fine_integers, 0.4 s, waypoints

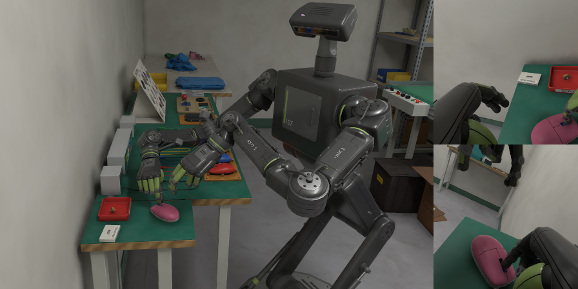R 517 -154 31, -2 43 -90, 48 80 37, 18, tips 15 24 124, 15 69 125, 6 44 74, -10 40 66, -21 39 59. L 482 -31 139, 11 -30 -95, -97 -25 -3, 81, tips 15 1 124, 24 -95 125, 6 -95 125, -10 -40 66, -21 -39 59. Camera 913 862 668, -47 -80 -38, -87 50 3
51659,-15401,3127,-7271,-28586,-6325,1751,1471,2388,12419,1487,6921,12506,601,4356,7420,-1019,4011,6580,-2111,3942,5905,48183,-3084,13883,23190,-18137,4058,8139,1504,128,12420,2382,-9493,12534,573,-9530,12500,-976,-4037,6578,-2103,-3862,5933

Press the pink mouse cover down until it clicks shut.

51395,-15486,2162,-7281,-28564,-6230,1768,1486,2443,12502,1470,6915,12509,575,4372,7368,-1033,4013,6562,-2073,3939,5910,48150,-3134,13865,23190,-18139,4051,8149,1503,154,12465,2376,-9475,12536,574,-9542,12484,-984,-4105,6543,-2071,-3866,5933
